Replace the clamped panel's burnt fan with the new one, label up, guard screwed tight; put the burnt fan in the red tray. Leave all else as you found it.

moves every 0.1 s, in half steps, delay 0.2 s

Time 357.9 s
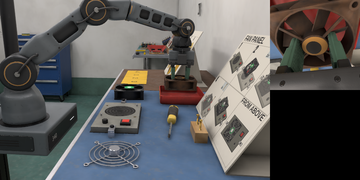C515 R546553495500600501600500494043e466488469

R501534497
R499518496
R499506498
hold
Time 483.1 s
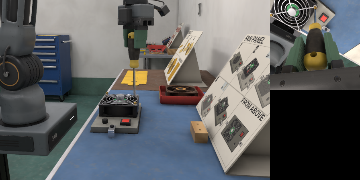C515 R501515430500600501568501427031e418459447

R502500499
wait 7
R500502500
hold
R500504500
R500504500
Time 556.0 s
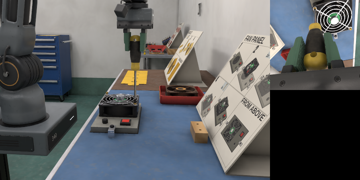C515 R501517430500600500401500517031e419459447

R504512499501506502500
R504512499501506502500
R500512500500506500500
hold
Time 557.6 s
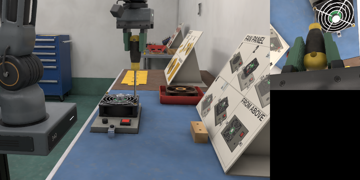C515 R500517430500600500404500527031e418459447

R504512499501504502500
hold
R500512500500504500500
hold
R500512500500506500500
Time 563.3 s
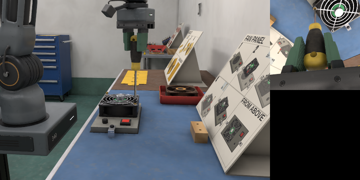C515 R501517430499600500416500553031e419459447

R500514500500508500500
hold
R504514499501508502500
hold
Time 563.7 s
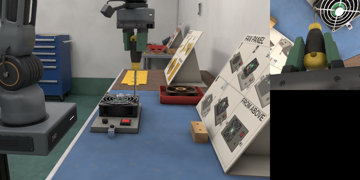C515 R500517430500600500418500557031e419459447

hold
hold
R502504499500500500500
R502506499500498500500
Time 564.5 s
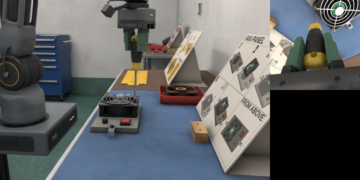C515 R501517430499600500418499557031e419459447

R500486500
R500492500
R500496500500498500500
hold
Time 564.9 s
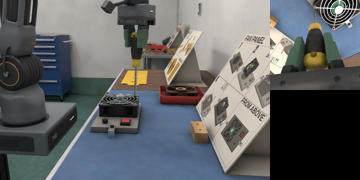C515 R501515430499600500418499558031e419459447

hold
R496498501500494500500
R495496504500484500500
R494492507500474500500
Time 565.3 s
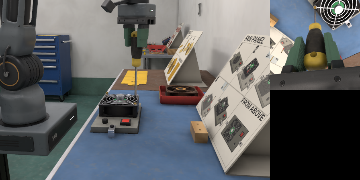C515 R501514430499600500417499556031e419459447

R492492507500468500500
R488492507501466497500
R490492508501466497500
R493490509500466500500
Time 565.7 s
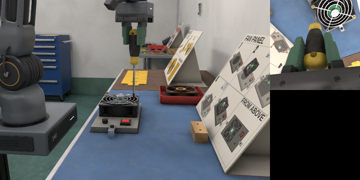C515 R499513432499600500408500539031e417459448

R492490512498466501500
R489492511500464500500
R487496516500464500500
R488498518500466500500
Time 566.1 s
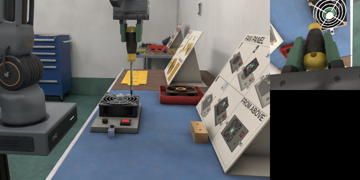C515 R497511434500600499401500514031e414458448

R486498518500466500500
R486498518500466500500
R485500517500466500500
R485498517500464500500
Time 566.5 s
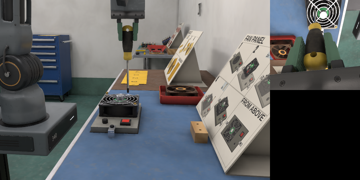C515 R494511437500600500401500488031e411458449

R482498515500464500500
R483498517500466500500
R486498518500466500500
R488500518501466502500
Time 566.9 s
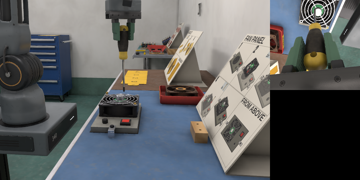C515 R491510441501600499408500462031e407458450

R487498516501464502500
R482498513502464499500
R480500514502466499500
R483498517500466500500
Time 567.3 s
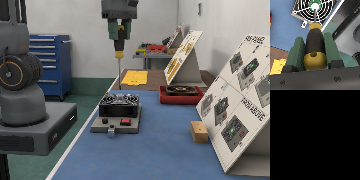C515 R488510445500600500421500439031e404458450

R486498520498466501500
R485498517500466500500
R485498517500464500500
R485498517500466500500
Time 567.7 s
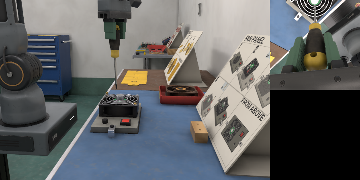C515 R485510448501600500439500421031e400458450

R485500517500466500500
R483502517500466500500
R482506520500466500500
R479512523500464500500
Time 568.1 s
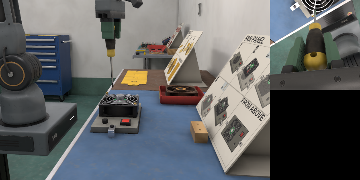C515 R481510452501600500462500408031e397458450

R478516526500466500500
R484514521501472502500
R489510511503480501500
R493506505
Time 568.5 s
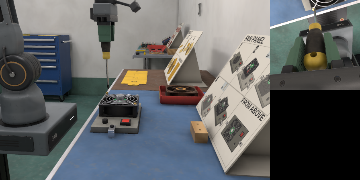C515 R477513457501600500486500401031e393459448

R497502503500498500500
hold
hold
R502500495
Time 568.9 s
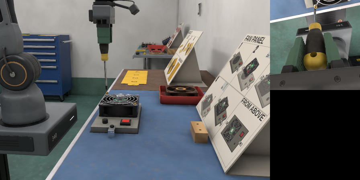C515 R476514458501600501493501400031e392459448

R501500497497500499500
hold
R501500502
hold
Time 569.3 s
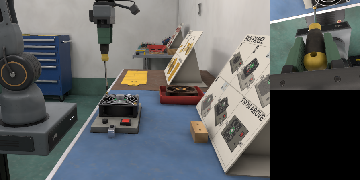C515 R476514458501600500493500400031e392459448

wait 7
R500498500
hold
R502498499
hold
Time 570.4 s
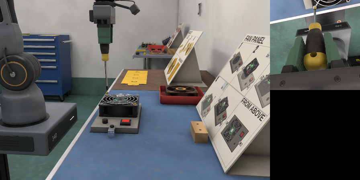C515 R476514458501600499493500400031e392459448

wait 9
R499500498
R499502498
R500504500
hold
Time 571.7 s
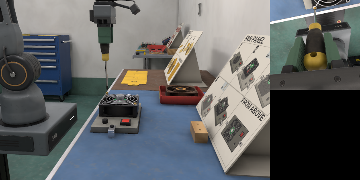C515 R477514458501600499493500400031e392459448

R500502500
R500502500
R500504500
hold
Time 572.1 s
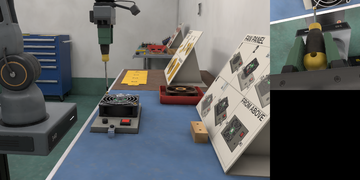C515 R477515458501600499493500400031e392459448

R500502500
R500502500
R500504500
hold
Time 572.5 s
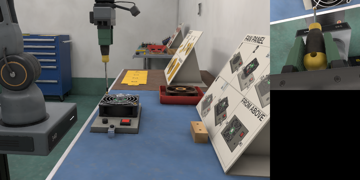C515 R477515458501600499493500400031e392459448

R500502500
R500504500
hold
R500500500
hold
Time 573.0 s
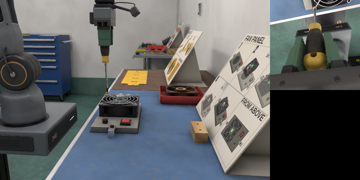C515 R477516458501600500493500400031e392459448

hold
hold
hold
hold
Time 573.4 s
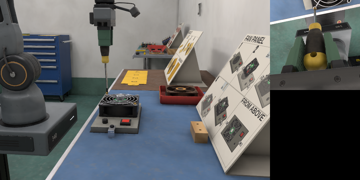C515 R476516458501600500493500400031e392459448

hold
R502502499
R500504500
R500506500
R500504500
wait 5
R502502499
hold
hold
R502504499
hold
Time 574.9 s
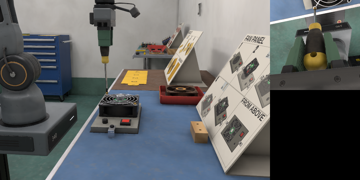C515 R476516458500600500493500400031e393459448

hold
R502502499
hold
hold
R500504500
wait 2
R503502501
hold
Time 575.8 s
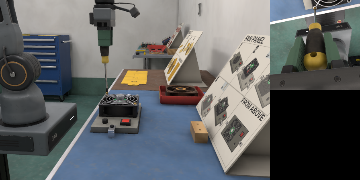C515 R476516458501600500493500400031e392459448

hold
R502504499
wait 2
R501502497
hold
